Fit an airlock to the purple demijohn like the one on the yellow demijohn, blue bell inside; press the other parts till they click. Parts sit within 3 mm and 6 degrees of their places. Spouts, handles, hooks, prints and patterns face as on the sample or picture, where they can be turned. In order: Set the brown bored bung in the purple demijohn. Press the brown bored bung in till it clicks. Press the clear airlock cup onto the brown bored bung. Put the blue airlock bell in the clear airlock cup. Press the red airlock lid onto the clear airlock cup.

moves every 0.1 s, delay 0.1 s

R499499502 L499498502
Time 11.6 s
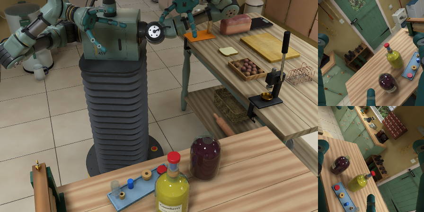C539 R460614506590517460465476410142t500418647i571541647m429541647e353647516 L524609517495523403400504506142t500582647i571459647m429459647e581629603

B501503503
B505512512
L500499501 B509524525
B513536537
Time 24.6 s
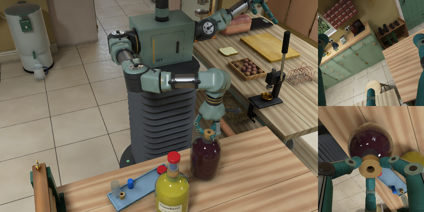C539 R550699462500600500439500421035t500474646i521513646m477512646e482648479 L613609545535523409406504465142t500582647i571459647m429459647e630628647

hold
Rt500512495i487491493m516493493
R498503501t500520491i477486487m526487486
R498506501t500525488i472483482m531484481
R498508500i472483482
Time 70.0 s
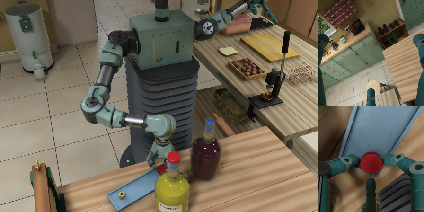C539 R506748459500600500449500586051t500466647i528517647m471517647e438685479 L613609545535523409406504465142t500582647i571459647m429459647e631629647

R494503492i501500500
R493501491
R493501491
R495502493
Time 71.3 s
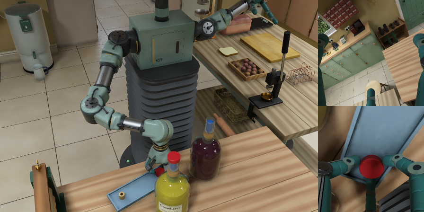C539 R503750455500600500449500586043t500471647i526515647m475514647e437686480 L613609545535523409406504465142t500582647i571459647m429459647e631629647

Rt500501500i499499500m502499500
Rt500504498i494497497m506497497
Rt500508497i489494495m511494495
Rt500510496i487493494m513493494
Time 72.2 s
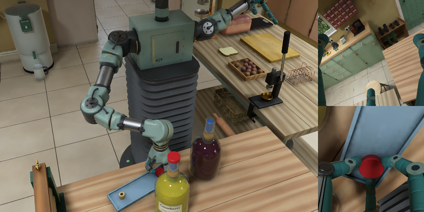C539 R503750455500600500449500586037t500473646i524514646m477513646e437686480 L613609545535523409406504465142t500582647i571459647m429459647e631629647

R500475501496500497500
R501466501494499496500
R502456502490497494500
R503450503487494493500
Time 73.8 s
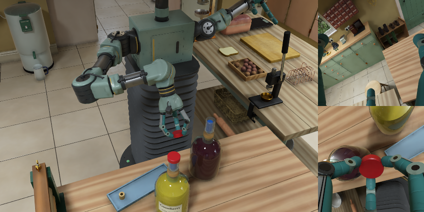C539 R521694459526588461419542542037t500473646i524514646m478513646e436658476 L613609545535523409406504465142t500582647i571459647m429459647e631628647

R534455508499483507500
R536457508501483508500
R538459509503483508500
R540463509504483508500
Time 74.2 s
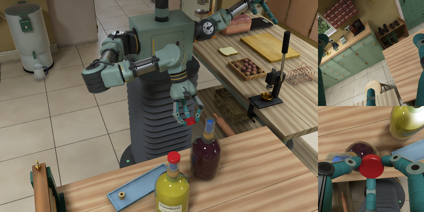C539 R532681461526590465410536525037t500473646i525513646m478513646e447646475 L613609545535523409406504465142t500582647i571459647m429459647e631628647

R541472509506485507500
R538483509506487507500
R528495507506491505500
R517504505504495504500i487493495m511493495
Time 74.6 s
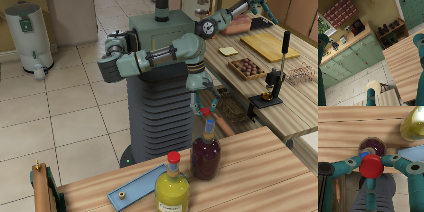C539 R545673464523594475404527512037t500473646i525513646m478513646e461637477 L613609545535523409406504465142t500582647i571459647m429459647e630628647

R507507502
hold
hold
hold
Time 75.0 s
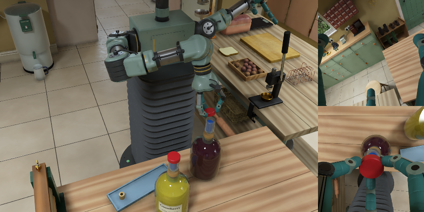C539 R548675465521595478403524510037t500473646i524514646m478512646e467636478 L613609545535523409406504465142t500582647i571459647m429459647e630628647

hold
R500503500499500501500t500512496i485491494m514492494
R500507499498500501500t500518492i477486488m522487488
R501510498t500521491i474485486m525485486
R501511498499501501500t500521490
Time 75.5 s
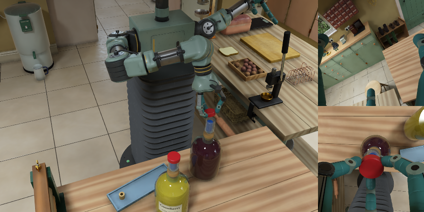C539 R548676465521595478403523510037t500474646i524514646m478512646e467637478 L613609545535523409406504465142t500582647i571459647m429459647e630628647

R501510498
R501508498i475484486m525486486
R501505498
R501504498e505508499
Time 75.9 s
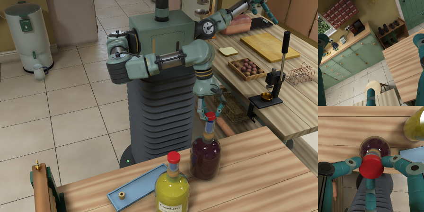C539 R549679464520595477403523510036t500474646i523514646m478512646e468638478 L613609545535523409406504465142t500582647i571459647m429459647e630628647

R501503498501500501500
R501503498503500503500
R501503498506499505500
R501503498509500508500
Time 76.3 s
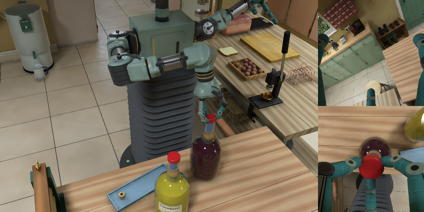C539 R550681463519596478403521511036t500474646i523514646m478512646e470640478 L613609545535523409406504465142t500582647i571459647m429459647e630628647

R501504498511500510500
R501504498512500512500
R501504498512500511500
R501502499510500509500
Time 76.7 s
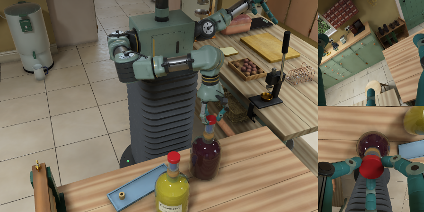C539 R550682463509599488401510512036t500474646i523514646m478512646e476638479 L613609545535523409406504465142t500582647i571459647m429459647e630628647

R500501499507500506500
hold
hold
hold
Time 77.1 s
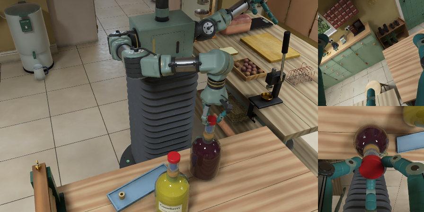C539 R550683463500600498401501513036t500475646i523514646m478512646e483636482 L613609545535523409406504465142t500582647i571459647m429459647e630628647

Rt500520491i475483485m525486486
hold
Rt500522490i473481483m527485484
R498503501t500523489i471481482m529484483
R498506501i471481481m529483482
R499508500t500524488
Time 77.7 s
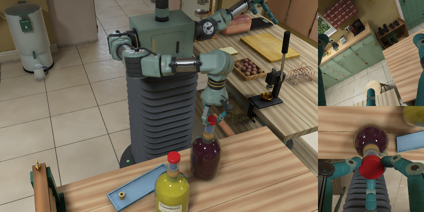C539 R550683463500600498401500513035t500475646i523514646m479512646e483636482 L613609545535523409406504465142t500582647i571459647m429459647e630628647

R499510500
R499511500
R499511500
Rt500523489i470483483m529483482
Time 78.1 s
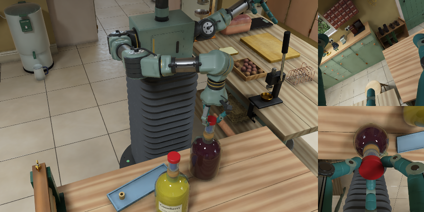C539 R550684463501600498401501513035t500475645i523513645m479512645e483636482 L613609545535523409406504465142t500582647i571459647m429459647e630628647

hold
hold
hold
R499503500
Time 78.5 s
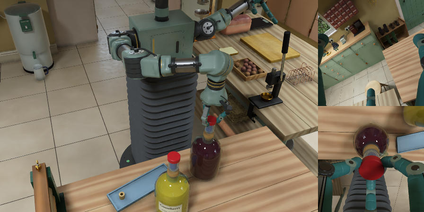C539 R550684463501600498401501513035t500475645i523513645m479512645e483637482 L613609545535523409406504465142t500582647i571459647m429459647e630628647

R499498500
R499497500
R499497500
hold
hold
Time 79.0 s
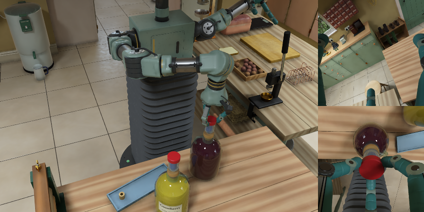C539 R550684463500600498401500513035t500475645i523514646m479512645e483636482 L613609545535523409406504465142t500582647i571459647m429459647e630628647

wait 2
R499497500t500518492i477486487m523487487
Rt500506498i491495497m508495497
R499496500t500499500i501500500m499500500
R499494500
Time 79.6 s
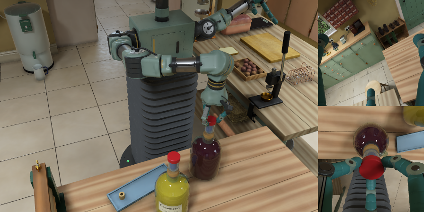C539 R550683462500600498401500513037t500474646i523515646m477513646e483636482 L613609545535523409406504465142t500582647i571459647m429459647e630628647

R498489501t500499500i501500500m500500499
R498483501499500499500m501499500
R494472502495500495500t500495500i504502500m496502500
R489464503490500490500t500485500i512507500m487508500
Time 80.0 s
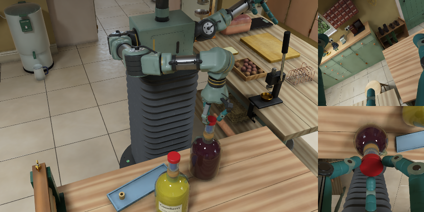C539 R550680462500600497401501513041t500472646i525515646m476514646e483634482 L613609545535523409406504465142t500582647i571459647m429459647e630628647

R479458505485500485500t500477500i519510500m480512500
R470455507482500483500t500476500i521511500m478513500e442493490
R463459508481500482500i515508500e437498491
R462465509482500482500t500492500
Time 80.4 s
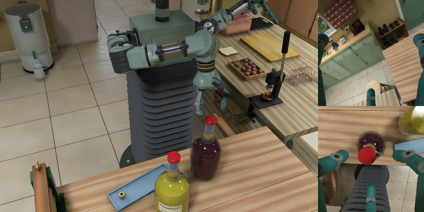C539 R545668463515597482402517511089t500447646i545526647m455526647e471630481 L613609545535523409406504465142t500582647i571459647m429459647e630628647

R467474507484500483500
R474482506486499486500
R484489504491499491500
hold
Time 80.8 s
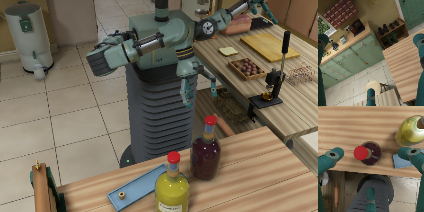C539 R536659465532588465407536506099t500442646i550529647m450529646e452631479 L613609545535523409406504465142t500582647i571459647m429459647e630628647

R496497502
hold
hold
hold
